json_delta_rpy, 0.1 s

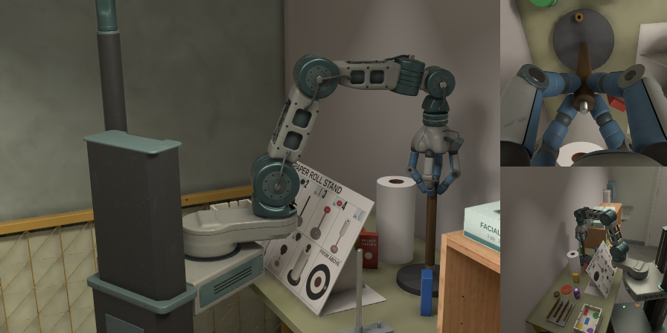R 448 -397 258, 0 0 -100, -21 98 0, 17, tips 0 -18 156, 18 0 157, 0 18 157, -18 0 157. Base. Camera -1121 -1092 808, 75 60 -28, 62 -78 -3

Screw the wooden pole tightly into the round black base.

{"arm": {"position": {"x": 0.5, "y": -0.7, "z": -1.8}, "grip": 0.01}}
